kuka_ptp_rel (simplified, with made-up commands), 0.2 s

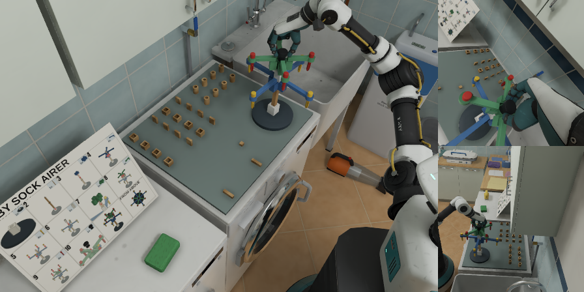R joints 42 100 88 96 -87 3, 386 -614 1162, 0 0 -100, 99 -12 0, 26, tips 14 25 124, 24 66 126, 6 67 125, -10 40 58, -21 40 53. Torso joints 232. Base. Camera 463 367 1901, 8 -61 -79, -99 -13 0

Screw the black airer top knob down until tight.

GRIP(11.0)
SET_thumb({thumb_x -0.3, thumb_y -1.9, thumb_z 0.4})
SET_index({index_x 0.6, index_y 1.3, index_z 0.9})
SET_little({little_x -0.3, little_y 0.4, little_z -1.3})
